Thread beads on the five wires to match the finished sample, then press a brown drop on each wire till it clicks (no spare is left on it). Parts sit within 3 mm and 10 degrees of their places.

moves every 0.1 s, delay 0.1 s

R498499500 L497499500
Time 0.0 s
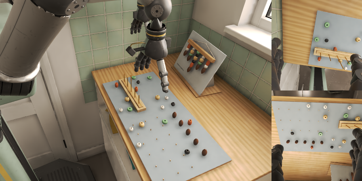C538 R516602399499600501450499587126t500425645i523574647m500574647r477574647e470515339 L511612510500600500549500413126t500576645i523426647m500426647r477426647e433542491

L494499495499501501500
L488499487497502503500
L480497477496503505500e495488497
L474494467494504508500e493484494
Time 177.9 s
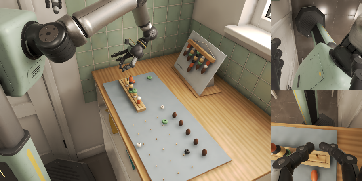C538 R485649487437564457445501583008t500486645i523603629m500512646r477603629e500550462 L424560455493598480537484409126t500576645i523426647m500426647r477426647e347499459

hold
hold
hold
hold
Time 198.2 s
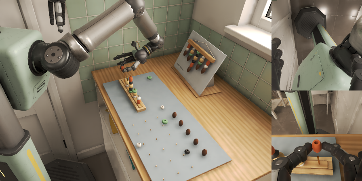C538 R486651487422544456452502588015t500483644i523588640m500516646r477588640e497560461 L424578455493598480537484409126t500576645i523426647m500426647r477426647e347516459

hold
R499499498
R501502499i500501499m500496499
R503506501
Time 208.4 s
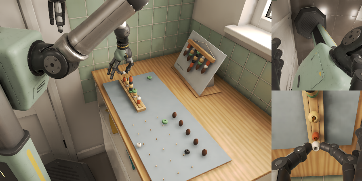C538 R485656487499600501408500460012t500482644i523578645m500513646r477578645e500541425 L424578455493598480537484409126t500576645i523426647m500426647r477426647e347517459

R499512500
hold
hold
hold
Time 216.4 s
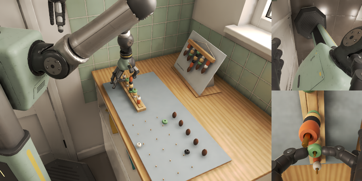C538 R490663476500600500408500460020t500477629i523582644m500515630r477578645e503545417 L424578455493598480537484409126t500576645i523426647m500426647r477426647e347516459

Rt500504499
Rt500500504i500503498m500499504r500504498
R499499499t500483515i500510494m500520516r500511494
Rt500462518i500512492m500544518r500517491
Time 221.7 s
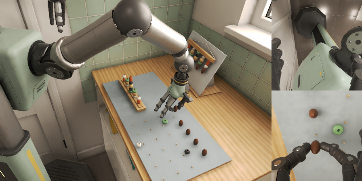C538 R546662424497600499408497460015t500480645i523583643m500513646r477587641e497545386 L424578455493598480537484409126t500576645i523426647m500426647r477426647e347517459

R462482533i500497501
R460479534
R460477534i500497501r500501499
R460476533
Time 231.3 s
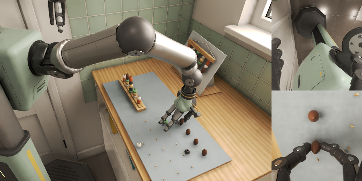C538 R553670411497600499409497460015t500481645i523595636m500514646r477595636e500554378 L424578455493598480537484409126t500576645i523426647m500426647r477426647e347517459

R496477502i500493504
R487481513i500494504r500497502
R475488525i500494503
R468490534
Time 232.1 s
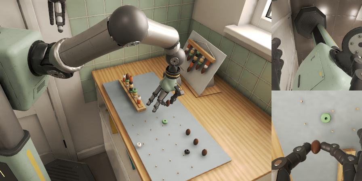C538 R537656429497600499409497460015t500481645i523580644m500514646r477587641e495548378 L424578455493598480537484409126t500576645i523426647m500426647r477426647e347517459

R464483538
R464482538
R464481538
R464482539
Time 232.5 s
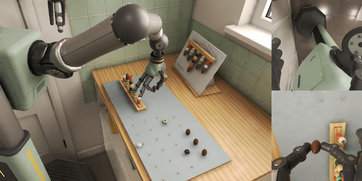C538 R523650444498600499408497460015t500481645i523579645m500514646r477587641e498548382 L424578455493598480537484409126t500576645i523426647m500426647r477426647e347516459

R464483538e505494528
R463485538e500485533
R463486539e500487535
R463489540e502491537
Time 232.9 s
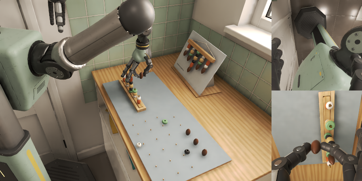C538 R508642462497600499408497460015t500481645i523579645m500514646r477587641e500545394 L424578455493598480537484409126t500576645i523426647m500426647r477426647e347517459

R462494540e502494541
R465503537e503499541
R469511532e502501539
R479518522
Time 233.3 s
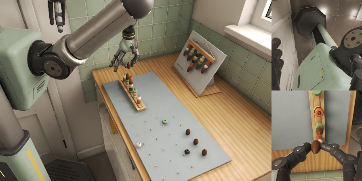C538 R491640481497600498408497460015t500481645i523579645m500514646r477587641e501542411 L423578455493598480537484409126t500576645i523426647m500426647r477426647e347517459

R489520511
R496513503i500499501m500489497
hold
hold
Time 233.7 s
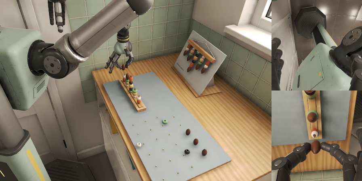C538 R485647487497600498408496460015t500481645i523579645m500514646r477587641e502543421 L424578455493598480537484409126t500576645i523426647m500426647r477426647e347516459

hold
R499505500502499497500
R500510500503499495500
R500511499
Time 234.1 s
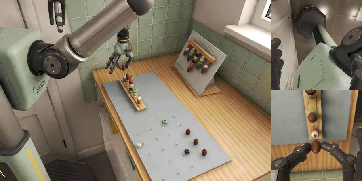C538 R485648487498600500409498460015t500481645i523578645m500514647r477587641e502544421 L423578455493598480537484409126t500576645i523426647m500426647r477426647e347516459

R499509498501500499500
R499508499
R498506499
R499504500
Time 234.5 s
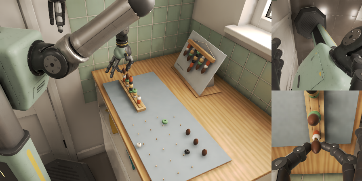C538 R485653487501600502409502459015t500481645i523578646m500514647r477587641e503545422 L424578455493598480537484409126t500576645i523426647m500426647r477426647e347516459

R499503499
R499502499
hold
hold
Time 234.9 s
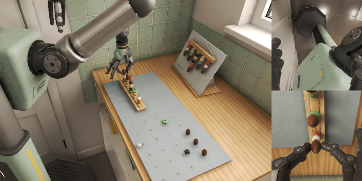C538 R485655487501600502409502459015t500481645i523578646m500514647r477587641e504546423 L424578455493598480537484409126t500576645i523426647m500426647r477426647e347516459

hold
R498500499t500513494i500502499m500481491r500501499
R498502499t500518492m500474487
R499503500t500518492i500501499r500500499
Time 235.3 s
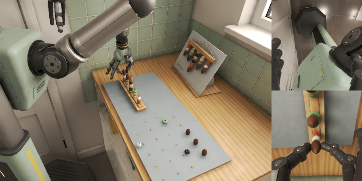C538 R485655487501600502409502459014t500482644i523578645m500514647r477587641e504546423 L424578455493598480537484409126t500576645i523426647m500426647r477426647e347516459

R499504500t500519491i500499500m500472485r500497501
R499506499t500520491m500470484r500495503
R499506499r500493503
Rt500521490m500468482
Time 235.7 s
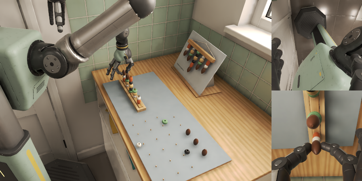C538 R485656487501600502409502459013t500483644i523578645m500514646r477585642e504547424 L423578455493598480537484409126t500576645i523426647m500426647r477426647e347516459

Rt500522489m500467481
Rm500466481r500498501
R498505499t500523489m500465480
Rt500524488m500463478
R498501499
R499497499m500463477
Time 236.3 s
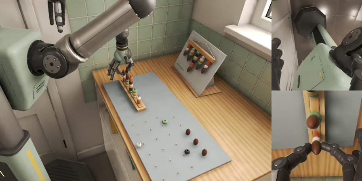C538 R485656487501600502409502459013t500483643i523578645m500514646r477578645e504547424 L423578455493598480537484409126t500576645i523426647m500426647r477426647e347516459

R499495500
R499494500
hold
R498496499
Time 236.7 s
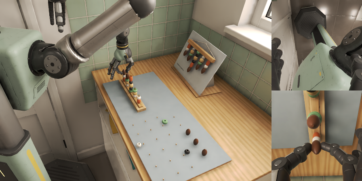C538 R486655487501600501409502459013t500483643i523578645m500514646r477578645e504546423 L424578455493598479537484409126t500576645i523426647m500426647r477426647e347517459

hold
hold
R499499500t500519492m500471485
R499500500t500507498m500489496
Rt500499500m500500501
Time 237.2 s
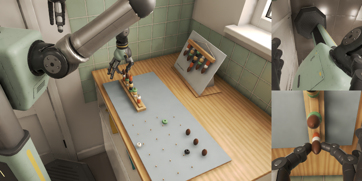C538 R485655487501600502409502459013t500483643i523578645m500514646r477578645e504546423 L424578455493598480537484409126t500576645i523426647m500426647r477426647e347516459

R498500500m500501500
R498501500t500499499
Rm500500499
R499499499t500498500m500502499
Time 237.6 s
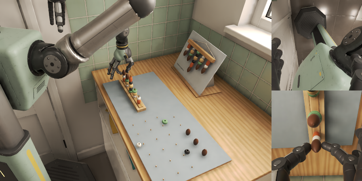C538 R485655487501600502409502459018t500481644i523578645m500516647r477578645e504546424 L424578455493598480537484409126t500576645i523426647m500426647r477426647e347516459

R499496498t500492500i500508496m500509499r500508496
R500487497t500487501i500514492m500512500r500514492
R502478495t500488501i500514492m500512500r500514492
R509470486t500493501i500513491m500507500r500513491
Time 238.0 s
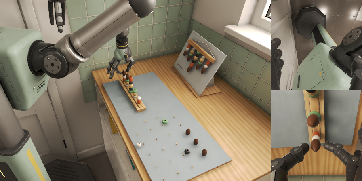C538 R485654487501600502409502459026t500477644i523581643m500521646r477582643e503546422 L424578455493598479537484409126t500576645i523426647m500426647r477426647e347516459

R518468476i500510493m500503500r500511493
R526474467499501501500i500508494r500509494
R531483460i500506496r500506495
R533492457i500504497e491500456
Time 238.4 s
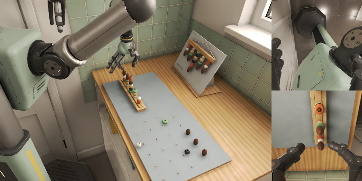C538 R493641478500600502409501460044t500468645i523598633m500530646r477600632e503545406 L423578455493598479537484409126t500576645i523426647m500426647r477426647e347516459

R534497456499500500500r500502498e482490460
R534500456i500501499r500502498e482492465
R534502457e487500468
R534505457499500500500e491506472
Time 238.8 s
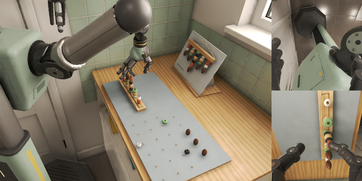C538 R508640460499600501409500459044t500468645i523602630m500530646r477599632e497544387 L424578455493598479537484409126t500576645i523426647m500426647r477426647e347517459

R534507457
R533509457r500503498
R533509458499501500500
R532509459r500504496
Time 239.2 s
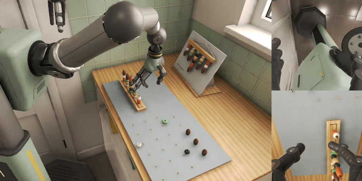C538 R523643441499600501409499459044t500468645i523603629m500530646r477598633e492546376 L424578455493598480537484409126t500576645i523426647m500426647r477426647e347517459

R533510458499500500500r500503497
R533512458
R533513458
R532514459499500500500
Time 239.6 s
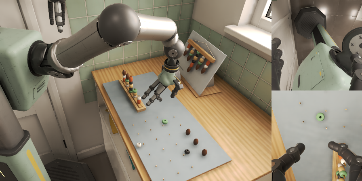C538 R536647425498600500409498460044t500468645i523603629m500530646r477601630e490546372 L423578455493598479537484409126t500576645i523426647m500426647r477426647e347517459

R532516460
R531519461
R527521465
R519522474
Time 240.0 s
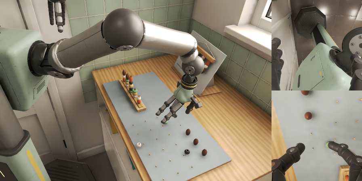C538 R552656406497600499409497459044t500468645i523603629m500530646r477602629e493549373 L424578455493598480537484409126t500576645i523426647m500426647r477426647e347517459

R511520485499500500500
R504511493
hold
hold
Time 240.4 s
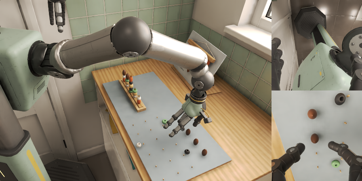C538 R558664398496600499409496459044t500468645i523603629m500530646r477602629e497554374 L424578455493598480537484409126t500576645i523426647m500426647r477426647e346517459

hold
hold
hold
R500510500t500503500m500497500
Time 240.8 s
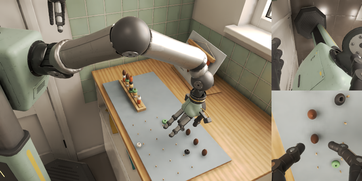C538 R558664398497600498409496460044t500468645i523603629m500530646r477602629e497554374 L423578455493598480537484409126t500576645i523426647m500426647r477426647e346517459

R501519500t500507500m500494500
R501519500t500510500m500490500
R500513500t500512500m500489500
R498507500t500512500m500489500
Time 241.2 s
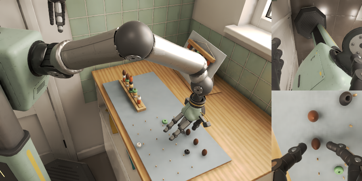C538 R559670398496600498409496460033t500473645i523603629m500524646r477602629e500557375 L424578455493598480537484409126t500576645i523426647m500426647r477426647e347517459

Rt500503499i500499501m500497499
Rt500506498i500496503m500492497r500496504
Rt500508497i500494505m500487495r500494505
Ri500494505m500488496r500494505
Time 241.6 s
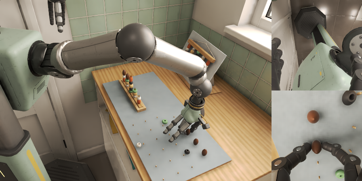C538 R559672398497600498409496460018t500481644i523601630m500517646r477602630e500558375 L423578455493598480537484409126t500576645i523426647m500426647r477426647e346517459

Ri500494505r500494505
R499496499i500494505r500494505
R499491499i500493505r500493505
R499487499i500493504
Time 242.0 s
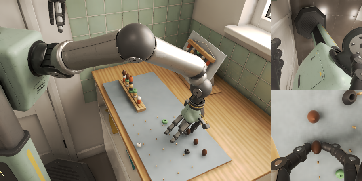C538 R559672398497600498409496460015t500482644i523595635m500515645r477596635e500558375 L424578455493598480537484409126t500576645i523426647m500426647r477426647e347517459

R498484499
R498480499i500495503r500496503
R497477501i500493504r500495503
R487480512i500493504r500496502
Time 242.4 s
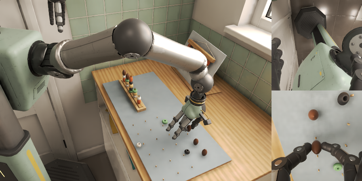C538 R559667398497600498409496460015t500482644i523587640m500515645r477589640e498554374 L424578455493598480537484409126t500576645i523426647m500426647r477426647e347517459

R476484523i500496502r500500499
R469485531i500497501r500499500
R464484535r500496502e492494494
R463484536i500498501r500494503
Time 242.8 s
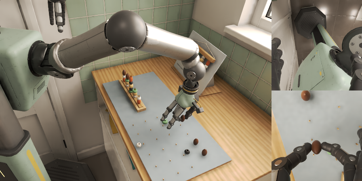C538 R550658407497600498409497460015t500482644i523580644m500515645r477585641e493549373 L424578455493598480537484409126t500576645i523426647m500426647r477426647e347517459

R464483536
R464484536
R463484536i500499500r500497501
R464484535
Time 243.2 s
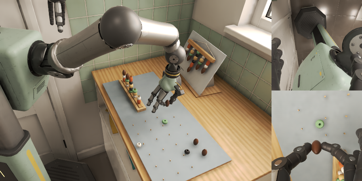C538 R537652421497600498409497460015t500482644i523579645m500515645r477580644e491547372 L424578455493598480537484409126t500576645i523426647m500426647r477426647e347517459

R463483536
R463483536
R464484536
R463484536
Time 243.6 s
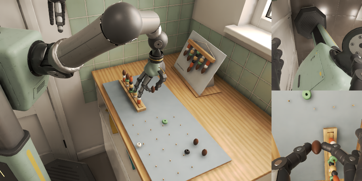C538 R521645437497600498409497460015t500482644i523578645m500515645r477577645e492546376 L424578455493598480537484409126t500576645i523426647m500426647r477426647e347517459

R463484536
R465484535
R466485533e501486526
R472488527e496483523
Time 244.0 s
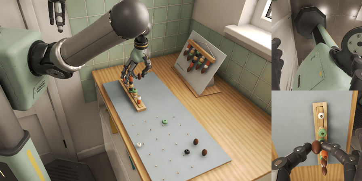C538 R504637455497600498409497460015t500482644i523578645m500515645r477577645e497545385 L424578455493598480537484409126t500576645i523426647m500426647r477426647e347517459

R479490519501500500500e498490517
R488494510e501497508
hold
hold
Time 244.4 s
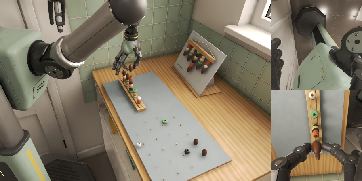C538 R495633464497600498408497460015t500482644i523578645m500515645r477577645e496540392 L423578455493598480537484409126t500576645i523426647m500426647r477426647e347516459

hold
R499505500
R499511500
R499512500
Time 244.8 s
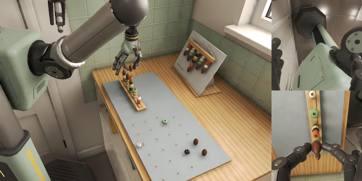C538 R496634465497600499408497460015t500482644i523578645m500515645r477577645e496541392 L424578455493598480537484409126t500576645i523426647m500426647r477426647e347516459

R499510500
R499508499
R499507499
R499505499
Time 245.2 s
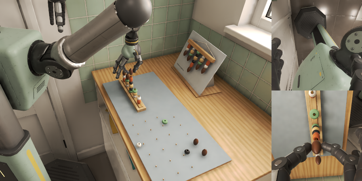C538 R496639465497600499408496460015t500482644i523578645m500515645r477577645e499543394 L424578455493598480537484409126t500576645i523426647m500426647r477426647e347516459

R499503499
hold
hold
hold
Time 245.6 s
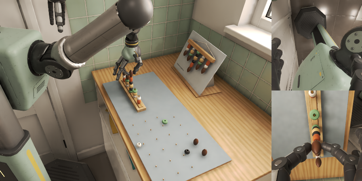C538 R496641465497600499408496460015t500482644i523578645m500515645r477577645e500544394 L424578455493598480537484409126t500576645i523426647m500426647r477426647e347516459

R499501499t500514494i500503499m500479491r500504498
R499503499t500524488i500504498m500465480r500505498
R498504499t500529484i500502499m500460474r500503499
R498504500i500499500m500460474r500499501
R499506499i500498501
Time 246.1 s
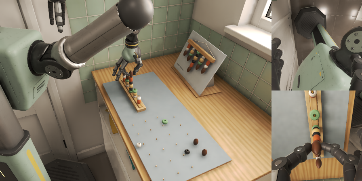C538 R496643465497600499408497460013t500483643i523581644m500514645r477582643e500544394 L424578455493598480537484409126t500576645i523426647m500426647r477426647e347516459

R499506499i500498501m500459474r500497501
R499506499t500527486
hold
hold
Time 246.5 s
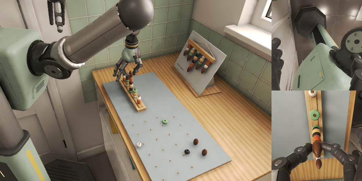C538 R496643465497600499408497460013t500484643i523579645m500515645r477578645e500545395 L423578455493598480537484409126t500576645i523426647m500426647r477426647e347516459

R499501499
R498497499
R498496499
R498494499
Rt500523489i500498501m500465480r500498501
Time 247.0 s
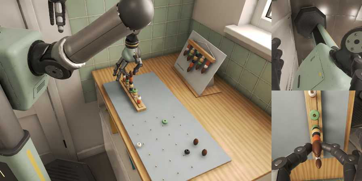C538 R496643465496600499408496460013t500484643i523578645m500515645r477578645e500544394 L424578455493598479537484409126t500576645i523426647m500426647r477426647e347517459

Rm500466481r500499501
R499498500t500517493i500497501m500473487r500497501
Ri500499501m500474487r500499500
Rt500520491m500470484
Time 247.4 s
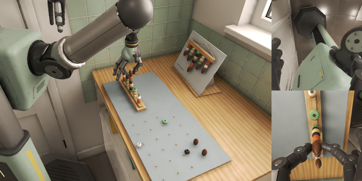C538 R496642465497600499408496460013t500483643i523577645m500515645r477577646e500544394 L423578455493598480537484409126t500576645i523426647m500426647r477426647e347516459

Rt500515494i500499500m500478490
Rt500513495i500499500m500481492
R499497499i500501499r500501500
R499497499
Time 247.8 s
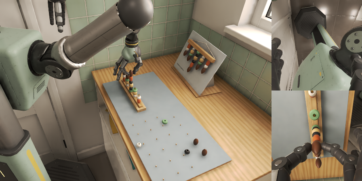C538 R496642465497600499408496460014t500483644i523575646m500515645r477576645e500544394 L424578455493598480537484409126t500576645i523426647m500426647r477426647e347516459

R499500499t500515494m500478490r500501500
R499504499t500514495m500481492
R499505499
R498505499t500515494m500478490
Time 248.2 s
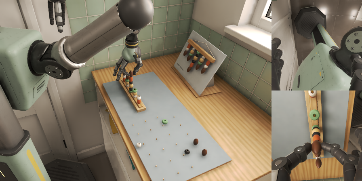C538 R496643465497600499408496460014t500483644i523577645m500515646r477577645e500544394 L424578455493598480537484409126t500576645i523426647m500426647r477426647e347516459

R498506499t500518492m500474487
R498508500t500520490m500470484
R499508500t500523488m500466481
Rt500525487m500462477
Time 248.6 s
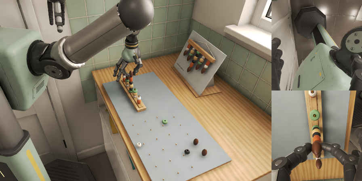C538 R496643465497600499408497460013t500484643i523577645m500515645r477577645e501545395 L423578455493598480537484409126t500576645i523426647m500426647r477426647e347516459

Rt500528486m500459474
hold
R498506499
R498502499
R498498499
R498496500
